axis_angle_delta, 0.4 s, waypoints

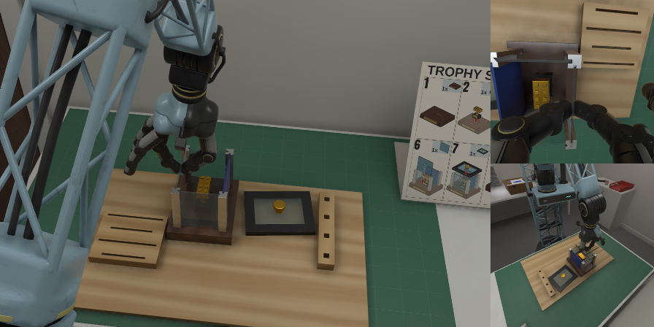R 693 43 149, -3 11 -99, -17 98 11, 0, tips 0 -11 175, 30 94 176, 0 8 178, -30 95 176. Camera -83 -277 963, 70 17 -70, 27 -96 3

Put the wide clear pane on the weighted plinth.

position: 0.0 0.0 -1.1; rotation: -0.24 -0.97 0.08 0.3; thumb: 0.0 0.7 -0.3; index: 0.0 0.0 0.0; middle: 0.0 -1.2 -0.5; ring: 0.0 0.0 0.0
